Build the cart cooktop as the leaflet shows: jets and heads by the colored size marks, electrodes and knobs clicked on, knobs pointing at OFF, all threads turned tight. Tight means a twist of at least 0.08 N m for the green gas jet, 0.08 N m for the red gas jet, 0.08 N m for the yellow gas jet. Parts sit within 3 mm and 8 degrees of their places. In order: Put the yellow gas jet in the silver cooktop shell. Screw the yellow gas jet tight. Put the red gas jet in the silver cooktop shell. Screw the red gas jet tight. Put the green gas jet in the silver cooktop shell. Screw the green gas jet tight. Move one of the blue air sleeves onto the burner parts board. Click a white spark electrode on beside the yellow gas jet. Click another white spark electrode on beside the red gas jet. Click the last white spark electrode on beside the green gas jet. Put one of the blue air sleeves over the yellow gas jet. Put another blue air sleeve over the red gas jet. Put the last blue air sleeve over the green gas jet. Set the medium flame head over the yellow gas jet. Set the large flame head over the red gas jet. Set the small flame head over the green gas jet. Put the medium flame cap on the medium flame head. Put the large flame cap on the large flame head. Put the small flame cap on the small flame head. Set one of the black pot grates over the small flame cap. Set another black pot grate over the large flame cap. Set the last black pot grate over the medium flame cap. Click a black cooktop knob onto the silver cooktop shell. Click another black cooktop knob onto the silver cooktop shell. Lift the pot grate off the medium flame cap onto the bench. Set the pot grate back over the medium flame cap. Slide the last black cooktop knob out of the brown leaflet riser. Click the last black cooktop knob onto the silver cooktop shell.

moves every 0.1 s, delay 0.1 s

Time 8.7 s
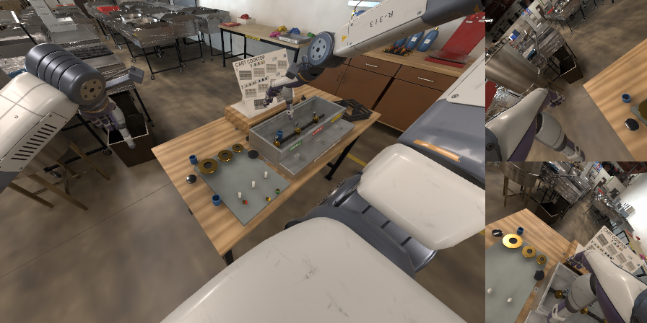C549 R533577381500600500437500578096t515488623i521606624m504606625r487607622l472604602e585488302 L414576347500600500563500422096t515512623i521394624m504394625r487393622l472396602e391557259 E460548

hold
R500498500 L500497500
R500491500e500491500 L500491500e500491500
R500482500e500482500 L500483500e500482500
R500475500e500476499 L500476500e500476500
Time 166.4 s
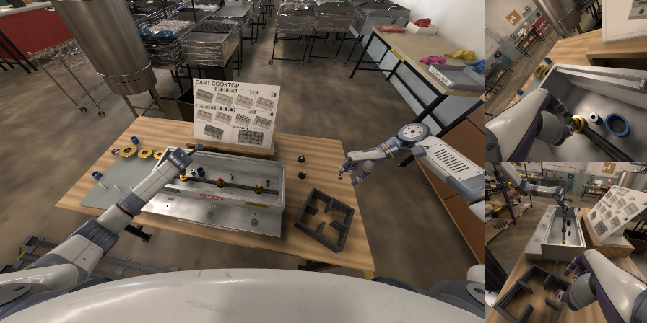C552 R598628328476587456412500547018t515524624i515570625m506543574r490540566l479539559e632578260 L427663362500600500575500433004t516467624i517442625m506455562r490458556l478459551e401615275 E500552

L500506500
L500505500
hold
hold
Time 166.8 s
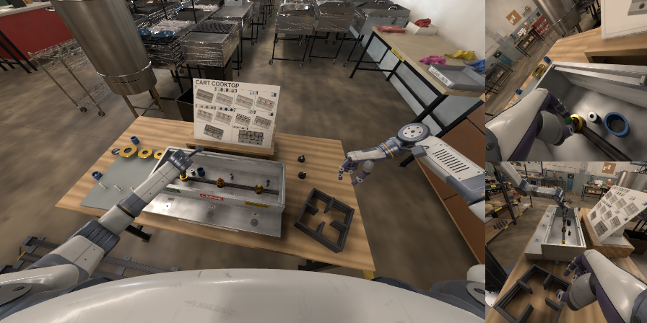C552 R598628328476587456412500547018t515524624i515570625m506543574r490540566l479539559e632578260 L427665362500600500575501433004t516467624i516441625m506455562r490458556l478459551e401616274 E500552

L500502500500522500500
L500502501500545500500t503486495i502515494r499499499e460479483
L500501500500557500500
L500501500499557500500t502489497i501511496r500499500
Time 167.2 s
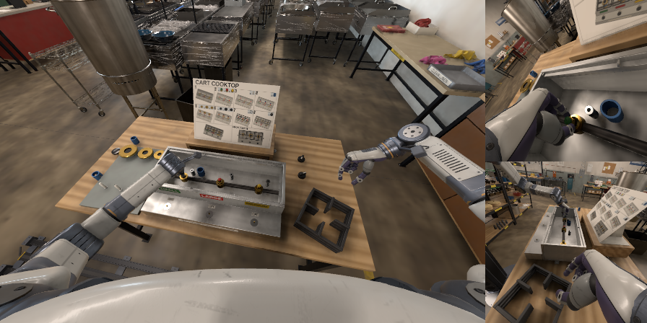C552 R598628328476587456412500547018t515524624i515570625m506543574r490540566l479539559e632578261 L427665363499600500543501410004t516467624i516442625m506455562r490458556l478459551e394612271 E500552

L501501500500549499500t500496499i501504499r501500500
L501500500500537499500t498501500i500499500r501501500
L501500499500521499500t498503500i500497500r500501500
L501500499500504500500t499505500i500495500
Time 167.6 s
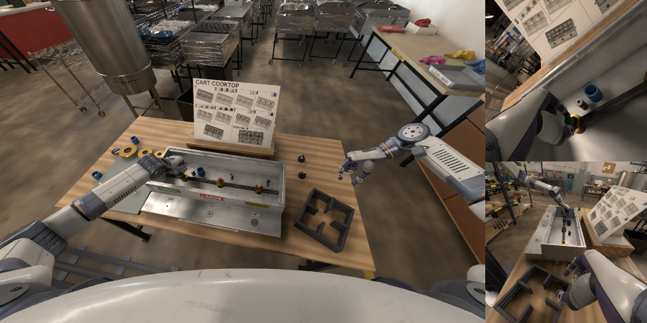C552 R598628328476587456412500547018t515524624i515570625m506543574r490540566l479539559e632578260 L427665363499600500483500401006t516468624i516439626m506455562r491458556l478458551e381600269 E500552

L501500499500479500500t499507500i500493499m500501505r499500503l500501501e514521494
L501500500500456499500t499503501i499494500m500501504r500501504l500502505
L500500500501443499500i499497500m500501507r500501507l500501504
L499498501501440501500m500500503l500501503
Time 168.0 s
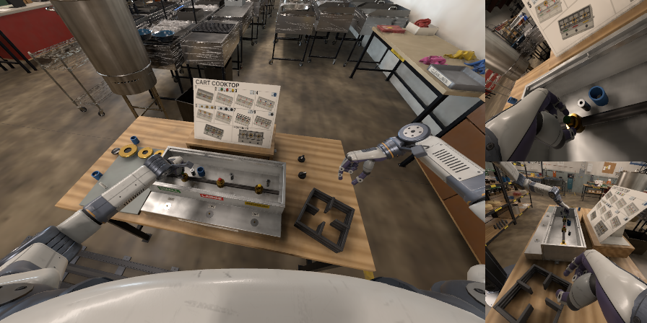C552 R598628328476587456412500547018t515524624i515570625m506543574r490540566l479539559e633578260 L428665362501600499520499402015t515474624i515432625m506456566r490459559l478460554e386606268 E500552

L499499501500441501500m500502505r500501504l500500502
L500499501500441501500m500501504r500500502e555520527
L500500501500441501500r500500502l501500502
L500499501500440501500m500500502r500500502
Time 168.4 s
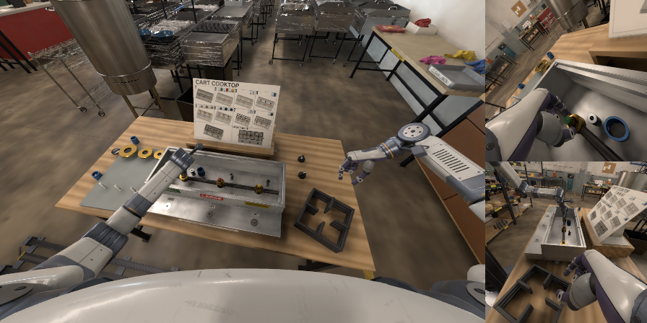C552 R598628328477587456412500547018t515524624i515570625m506543574r490540566l479539559e632578260 L427665362501600500586499449014t515473625i515432625m506458572r490460564l478460557e406619274 E500552

L500499500500441501500m500499502l501500502
L501499500499443501500e547489538
L501499500499453501500e542488531
L500498501500465501500e545491520
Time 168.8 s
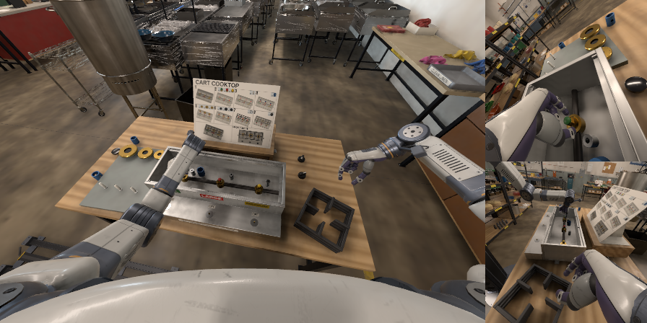C552 R598628328477587456412500547018t515524624i515570625m506543574r490540566l479539559e632578260 L427665362501600501598499518014t515473625i515432625m506457573r490460566l479460559e427619287 E500552

L500500499500472500500l500501501e545491515
L500500499500474500500e537487516
L499501499500468501500e529478524
L499501500500457501500e518465534
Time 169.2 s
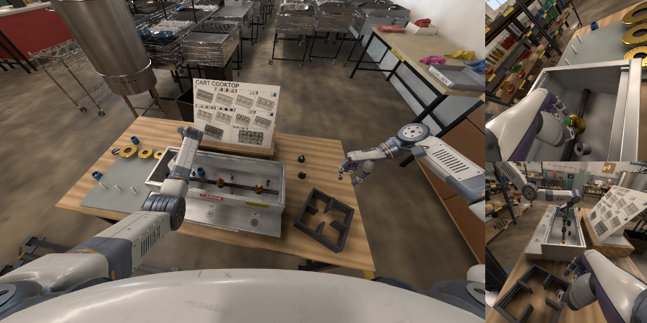C552 R598628328476587456412500547018t515524624i515570625m506543574r490540566l479539559e632578260 L427664363500600501577499564014t515473625i515432625m506457574r490460566l479461560e444614295 E500552

L501501501499453500500t500494499i500505500
L502500501499459500500
L500499499500471500500t500494500i500505500
L500500499500485500500i500505500
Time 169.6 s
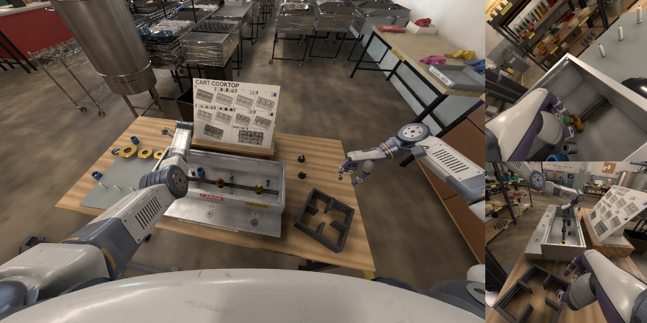C552 R598628328476587456412500547018t515524624i515570625m506543574r490540566l479539559e632578260 L427665362499600500533500594009t515470624i515435625m506457574r490460566l479461560e446599308 E500552

Lt501493498i501509498r500500499l500500499
Lt503480492i504520492m500500497r500500497l500500498
L500500500501511500500t504471487i506527487l501500497
L499500500501532500500t502475489i504523489m500500497r500500497
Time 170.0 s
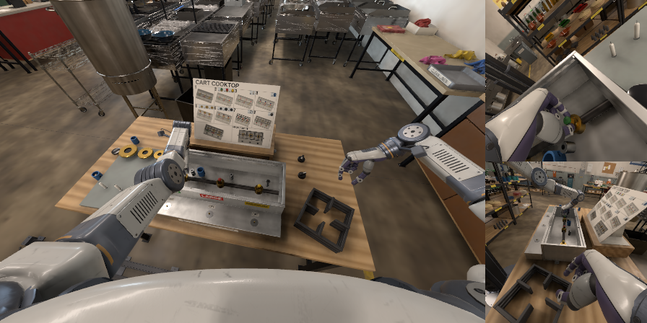C552 R598628328476587456412500547018t515524624i515570625m506543574r490540566l479539559e632578260 L427665362499600500520500598004t515467624i516440625m506456573r490460565l479461559e444595310 E500552

L498499500500550500500t504473488i505527487m500500497r500500497l501499497e512545465
L499499500500557501500m500500497r500500497e493548458
L499499500500558501500i503525489m500500497r500500497l501500498
L500500500500559500500t507474490i503523490m500500497r500500497l500500498
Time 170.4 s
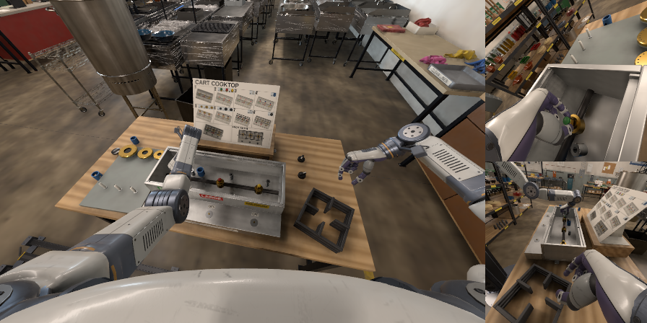C552 R598628328476587456412500547018t515524624i515570625m506543574r490540566l479539559e632578260 L426665362500600501572500570002t512466623i517441624m507456569r490460561l479461555e446611298 E500552

L500500499499559500500t506476491i504522491m500500497l500500498e468532454
L500499499500559501500t505479492i503519492m500500497r500499497l500500498
L499500500500558500500t505482494i502516494m500500497l500499498
L499500500500559500500t503485495i502514495
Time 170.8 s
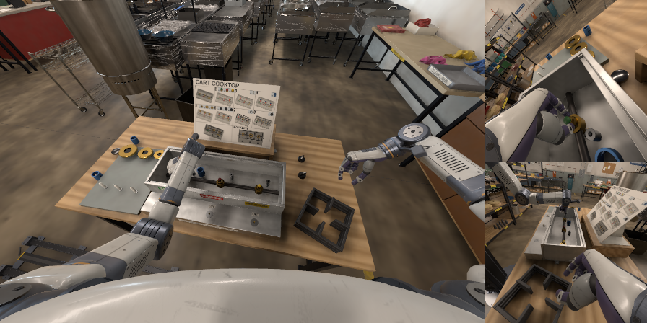C552 R598628328476587456412500548018t515524624i515570625m506543574r490540566l479539559e632578260 L427665362499600500599501483003t515466624i516440625m507456565r491460558l479461553e435625279 E500552

L499500500500558500500t502486495i502513495m500499498r499499499
L499500500500558500500t501487496l500499499
L499500500500558499500t500486496r499499499
L499500500500559499500t501483494i503518493r500498499
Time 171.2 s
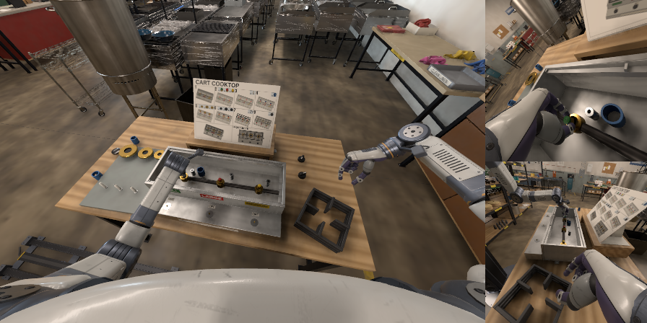C552 R598628328476587456412500548018t515524624i515570625m506543574r490540566l479539559e632578260 L427665362498600499554500416004t516466624i516439625m507455563r490459557l478459551e415627265 E500552

L499499500500554499500t501490497i502511497r500499500
L499499500501544498500t501499500i500501500r500501500
L498499501501529498500t501503500i500498500l500500501
L499498501500514499500t501505500i500497500r500501500
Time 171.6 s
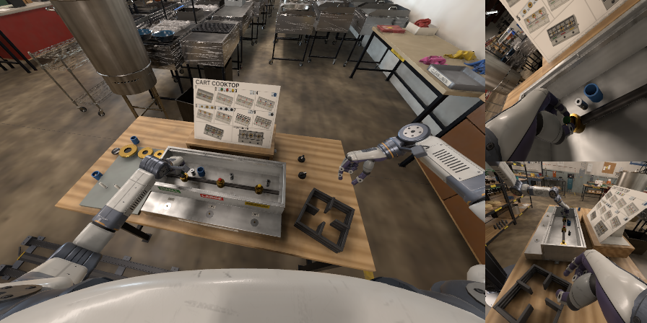C552 R598628328476587456412500547018t515524624i515570625m506543574r490540566l479539559e633578260 L428665362499600500487500401005t516466624i515438626m507455563r490458556l478459551e395617261 E500552

L499499501500493499500t500505500i500496500
L499500501500468499500i500497500
L500501500500449499500t500503500m500500502r500500503l500500502
L500499501500441500500t500502500i500499500m500502507r500501504l501502505e554528508
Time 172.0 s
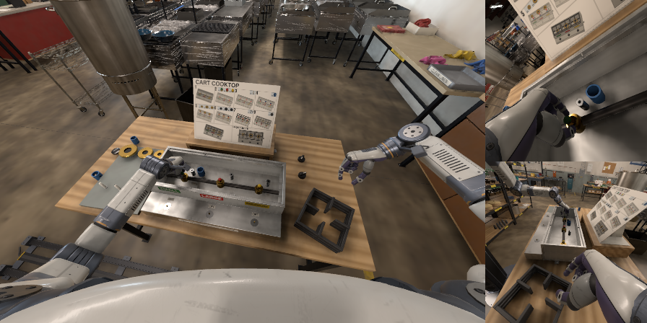C552 R598628328476587456412500547018t515524624i515570625m506543574r490540566l479539559e632578260 L428665362500600500508500400012t516471624i515434625m507455563r490459556l478459552e396618261 E500552

L499499501500440501500t499502500m500502508r500499505
L499499502501440501500m500501507r500501505l500500503
L499500501500441501500m500499504r500500504l500500503
L499499501500441501500m500500502r500501503l500500502e552497538
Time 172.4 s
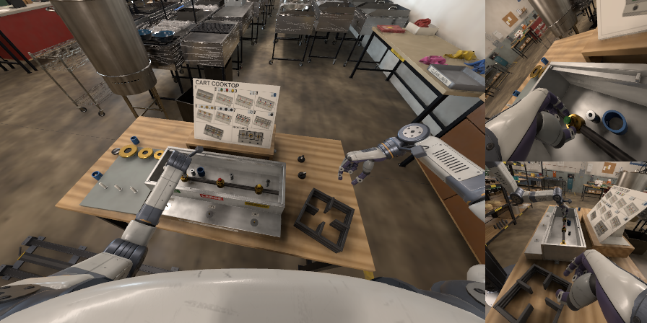C552 R598628328476587456412500547018t515524624i515570625m506543574r490540566l479539559e632578260 L427665362501600500572500431013t516473624i515433626m507457570r490459562l478461556e418628266 E500552

L500499500500440501500m499500502r500500502
L500499500500440501500m499500502r500500502l501500501
L500500500499440500500
L500500501499441500500
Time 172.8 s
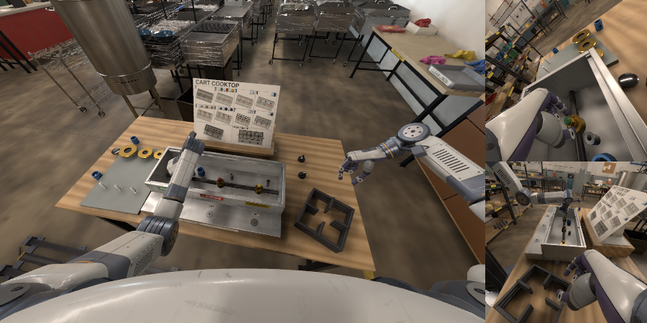C552 R598628328477587456412500547018t515524624i515570625m506543574r490540566l479539559e632578260 L427665362500600501600499507013t515473624i515433626m506457573r490460565l478461559e439624281 E500552

L499499500499441500500
L499499500500443501500e512454546
L501500500500447500500t500496500i500505500
L503500500500457500500
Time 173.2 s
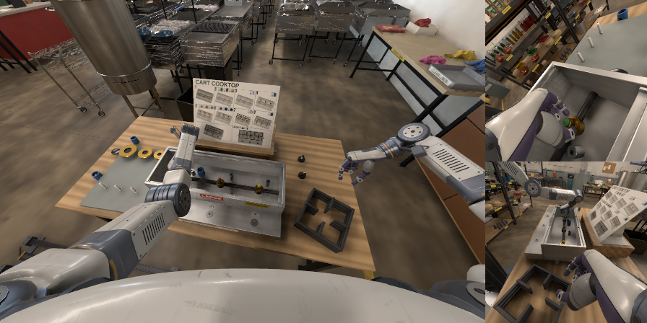C552 R598628328477587456412500547018t515524624i515570625m506543574r490540566l479539559e632578260 L426665362500600501562499578014t515474624i515433626m506457574r490460566l479460559e448608300 E500552

L501499499499470500500i500506500
L500500499499484500500t500497500i500504500
Lt500497500i500501499
Lt500497500
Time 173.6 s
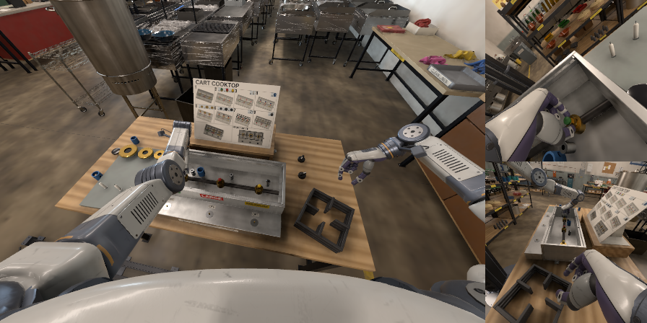C552 R598628328476587456412500547018t515524624i515570625m506543574r490540566l479539559e632578260 L427665362499600500520500598007t515469624i516439626m506457574r490460566l479460559e445596310 E500552

Lt500492498i501511497m500500499r500500499
Lt502480492i504524491m500500497r500500497l500500498
Lt503469485i506534483
L499500501501508500500t503470486i506531484m500500497r500500497l500500497
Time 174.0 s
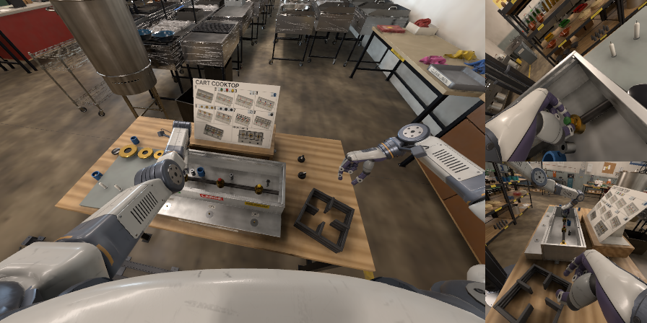C552 R598628328476587456412500547018t515524624i515570625m506543574r490540566l479539559e632578260 L427665362499600500520500598003t515467624i516441625m506457572r490460564l479460558e444596310 E500552

L499500501501527500500t503472488i505529486m500500497r500500497
L499500500500545500500t505474489i504528487m500500497l501499498e514541469
L500499500500554500500t507477491i504525489m500500497r500500497l501499498e501547460
L501500500500557500500t508481493i503519492m500500497r500500497l501499498
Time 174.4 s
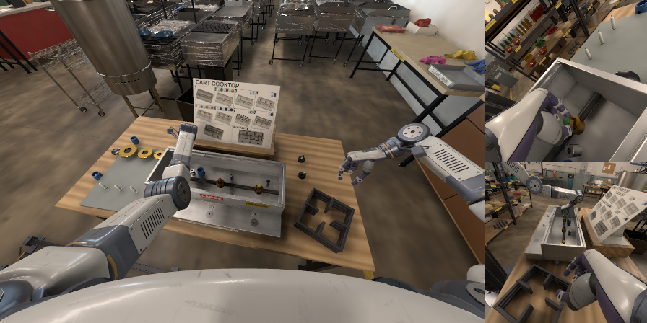C552 R598628328476587456412500547018t515524624i515570625m506543574r490540566l479539559e632578260 L427665362500600500559500580003t512467623i517442625m506456569r490460561l479460555e448605303 E500552

L501500500500559500500t507486495i501515494m500500497l500500498e480542454
L501500500500559501500t506490497i500511496m500500497r500499497l500500498
L500500501500558501500t505493498i497508497m501500497l500500498
L501500500500558500500t503493498i500507498
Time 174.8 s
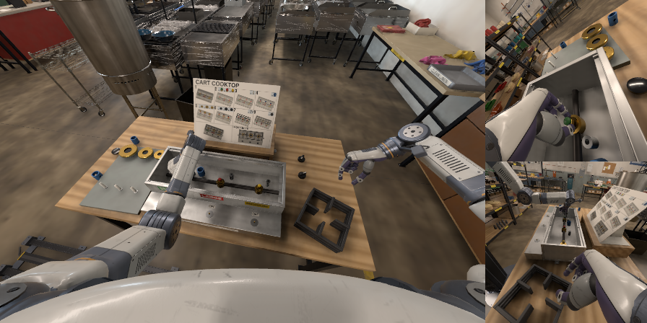C552 R598628328476587456412500547018t515524624i515570625m506543574r490540566l479539559e632578260 L427665362499600500599501510004t516468624i516441625m506456565r490459558l479459553e441622285 E500552

L501500500500559500500t502489497i502511496m500499498r499499499l500499499
L500500500500558500500t501485496i502515495
L500500500500558500500t501483495i503518493r499499499
L500500500500558499500t501483494i503519492r500499499
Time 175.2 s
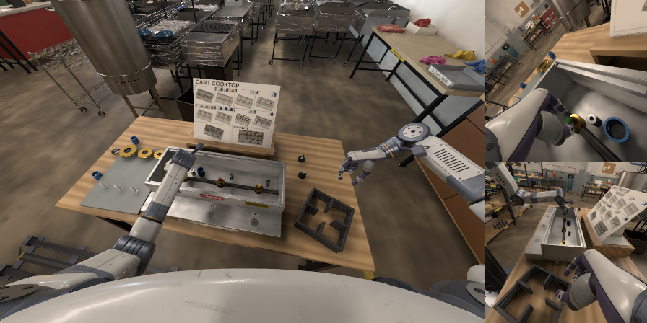C552 R598628328476587456412500548018t515524624i515570625m506543574r490540566l479539559e632578260 L427665362499600500575501433004t517467624i516440626m506455563r490458557l478458551e423628268 E500552

L500500500500559499500t501484495i503519493
L500500500500556499500t501490497i502513496
L499500500500547499500t501497499i501504499
L499499500500534499500t501501500i500499500
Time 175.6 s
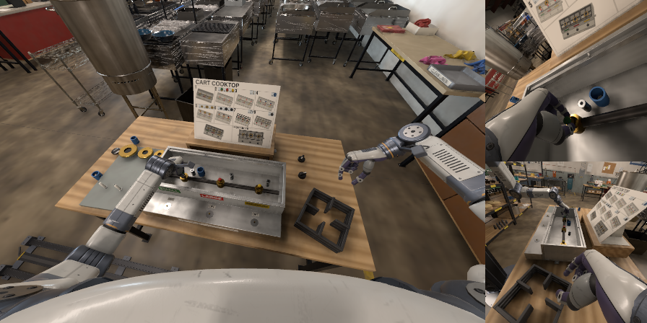C552 R598628328476587456412500548018t515524624i515570625m506543574r490540566l479539559e633578260 L428665362499600500511500401004t516466624i515440626m506455563r490458556l478458551e401621261 E500552

L499499500500518499500t501504500i500497500
L499499500500501499500t500506500i500494499m500500501r500501501
L499500501500475499500t499507500i500494499m500500502r500501502l500500503
L500500501500454499500t498503500m500501507r500502506l500501504
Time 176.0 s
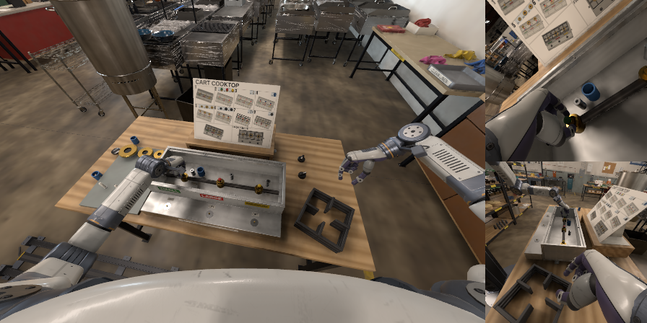C552 R598628328476587456412500547018t515524624i515570625m506543574r490540566l479539559e632578260 L427665362499600500485500401011t517471624i516435625m506455563r490458557l478458551e393616261 E500552

L500500501500442500500i499498500m500501505r500501505l501503504e553529505
L499499501500440501500t499500500m500499505l501502504
L499499501500440501500i500501500m500499504r500500502l500500503
L499500501500440500500r500500502l500500503
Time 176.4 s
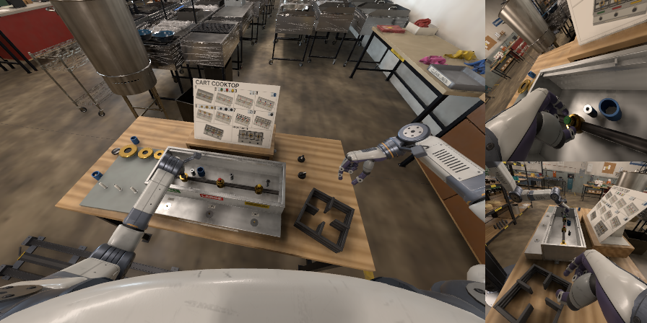C552 R598628328476587456412500547018t515524624i515570625m506543574r490540566l479539559e632578260 L427665362500600500559500419015t516473624i515431625m506456569r490460562l479461557e411626263 E500552

L500500501500440501500r500500502e554498537
L500499500499441501500m500500502r500500502
L500499500499440501500r500500502
L500499500499440501500r500500502l500500501
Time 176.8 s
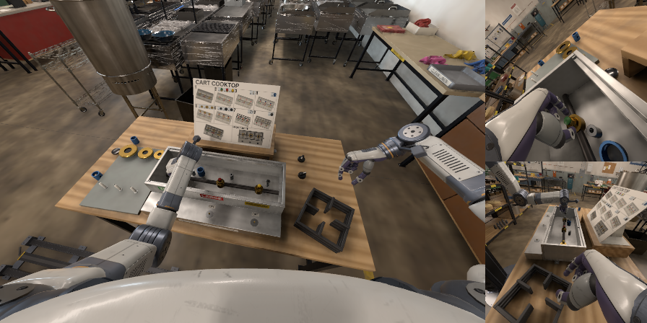C552 R598628328477587456412500547018t515524624i515570625m506543574r490540566l479539559e632578260 L427665362501600501599499490015t516473624i515432625m506456573r490460564l479461559e434627276 E500552

L500500500499441501500m500501501e526467549
L500499500500441500500
L499499500500442500500e513455547
L500499500499446500500t500497500i500504500
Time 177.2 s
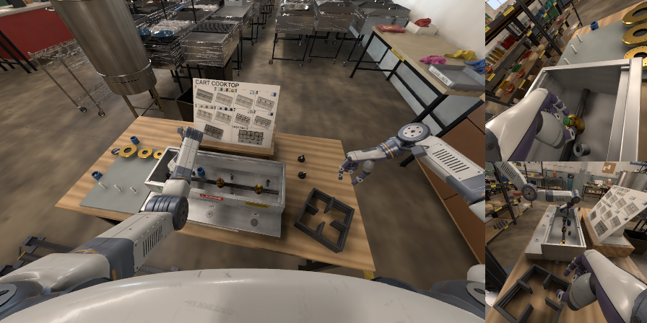C552 R598628328477587456412500547018t515524624i515570625m506543574r490540566l479539559e632578260 L427665362500600502573499568014t516473624i515432625m507457574r490460566l478461560e446615294 E500552

L503499499499455500500
L502499499499465500500i500504500
L500500500500479500500t499497500i500504500
Li500504500
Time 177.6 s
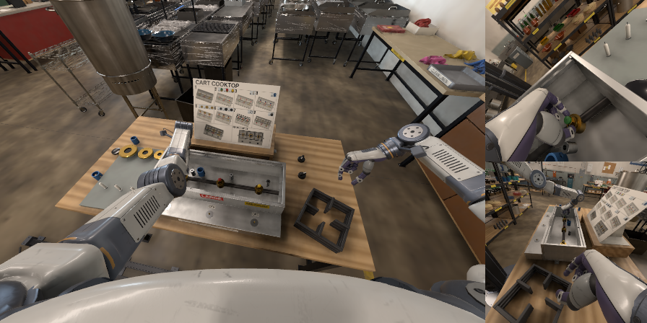C552 R598628328476587456412500547018t515524624i515570625m506543574r490540566l479539559e632578260 L427665362500600500523500597009t516471624i515436625m507457574r490460566l478461560e445598308 E500552

L500501500t499497500i500504500
L500500500500504500500t500497501i499500500
L500501500500523500500t500501500i500502499
L499501500500544500500t501488496i502514495m500500499r500500499l501500498
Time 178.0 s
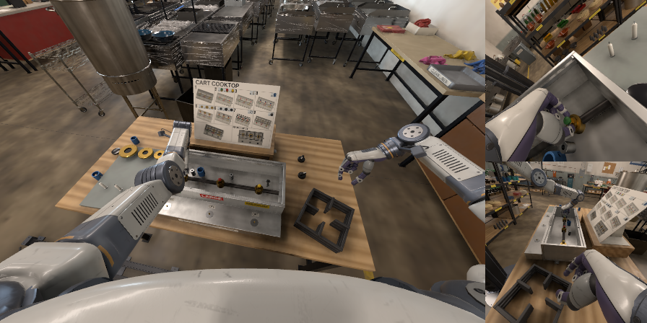C552 R598628328476587456412500547018t515524624i515570625m506543574r490540566l479539559e632578260 L427665363499600500524500597006t515468625i515437626m507457574r490460566l478461560e444596310 E500552

L499500500500556500500t503476490i505527489m500500497r500500497e503551458
L501499500500559501500t503468485i506531485l501500497e485548455
L503500499499560501500t503468485i506529485m500500497r500500497
L503500498499560500500m500500497r500500497l501500497
